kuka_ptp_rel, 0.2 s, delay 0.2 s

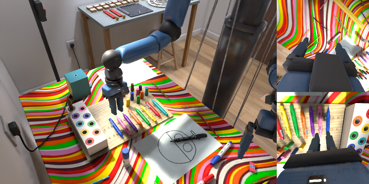R joints 8 8 86 11 -87 88, 518 -235 82, 15 17 -97, 98 -12 13, 23. L joints 7 6 119 -3 -105 7, 507 281 249, 34 9 -94, 26 -97 0, 94. Torso joints 751. Base. Camera 905 205 711, -57 -47 -67, -64 77 0

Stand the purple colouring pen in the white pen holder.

R: PTP_REL {A1 2.31, A2 -0.71, A3 -2.09, A4 7.23, A5 0.36, A6 0.42}
